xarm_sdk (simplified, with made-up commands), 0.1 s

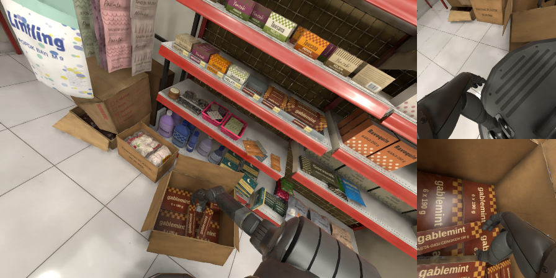R 323 -468 166, -36 -4 -93, 93 1 -37, 50, tips 15 13 124, 25 74 125, 7 81 125, -10 40 66, -21 39 59. L 170 131 305, -35 -13 -93, -91 28 31, 96, tips 15 12 123, 21 -106 124, 4 -106 125, -13 -107 122, -28 -104 102. Base. Head -48 29. Camera 287 -69 1048, 30 -65 -70, -66 -67 34
right.set_servo_cartesian([322.9, -468.2, 165.9, -158.6, 2.2, 91.3])
right.set_gripper_position(441)
right.move_thumb(15.2, 12.7, 124.2)
right.move_index(25.3, 74.3, 124.9)
right.move_middle(6.6, 80.6, 125.3)
right.move_ring(-10.3, 40.1, 65.9)
right.move_little(-21.5, 39.0, 59.4)
left.set_servo_cartesian([170.2, 130.7, 304.5, 161.7, -12.6, -103.3])
left.set_gripper_position(850)
left.move_thumb(15.1, 12.0, 123.1)
left.move_index(21.1, -105.7, 124.2)
left.move_middle(4.0, -106.2, 125.3)
left.move_ring(-12.5, -106.9, 121.6)
left.move_little(-28.1, -104.4, 102.2)
base.move(0.0, 0.0, 0.0)
head.move(-48.1, 28.5)

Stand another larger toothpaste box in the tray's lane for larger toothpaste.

right.set_servo_cartesian([321.9, -465.5, 175.5, -160.0, 0.8, 94.8])
right.set_gripper_position(489)
right.move_thumb(15.2, 11.0, 124.2)
right.move_index(24.3, 81.3, 124.9)
right.move_middle(6.6, 82.3, 125.3)
right.move_ring(-10.4, 40.3, 66.0)
right.move_little(-21.5, 39.0, 58.5)
base.move(0.2, 0.0, 0.0)
